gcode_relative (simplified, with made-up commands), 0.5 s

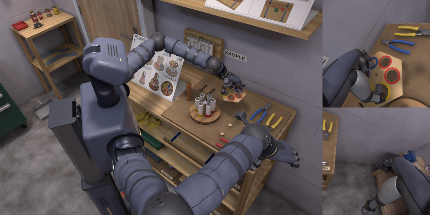R 505 -328 306, 0 0 -100, 100 0 0, 96, tips 15 -12 123, 21 106 124, 4 106 125, -13 107 122, -28 104 102. L 649 177 139, 0 0 -100, -100 2 0, 29, tips 16 -17 108, 16 -77 109, 6 -45 63, -10 -42 56, -22 -42 51. Base. Camera 113 -656 1004, 13 70 -70, 96 -27 -9

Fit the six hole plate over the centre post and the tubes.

T2 G91 G1 X-105.0 Y16.4 Z13.5 A-0.3 B-0.2 C25.4 S14.0
